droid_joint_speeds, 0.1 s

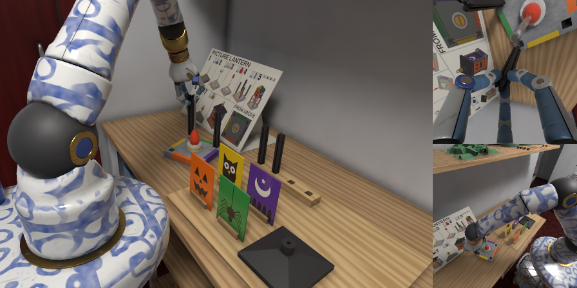R joints -33 35 18 91 -29 40 -80, 491 394 164, 31 13 -94, -80 58 -19, 13, tips 0 -15 147, 11 6 146, -15 9 146. Torso joints 515. Base. Camera 36 -435 496, 50 73 -46, 84 -54 5

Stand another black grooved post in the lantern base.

[0.00, -0.03, -0.01, 0.09, -0.01, -0.06, 0.03, 1.00, 0.000, 0.000, 0.000, 0.000, 0.000, 0.000, 0.000, 0.000, 0.000, 0.000, 0.000, 0.000, 0.00]
